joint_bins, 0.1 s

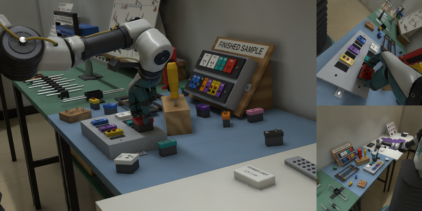R joints 18 41 73 75 -88 -78, 426 -423 75, -1 1 -100, 37 93 1, 40, tips 14 19 124, 23 74 125, 6 74 125, -10 43 56, -22 42 51. Torso joints 443. Base. Camera -455 -1461 455, 65 72 -25, 72 -69 -10

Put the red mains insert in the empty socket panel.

129 125 122 125 130 123 67 128 128 128 128 128 128 128 128 128 128 128 128 128 128 128 128 128 128 128
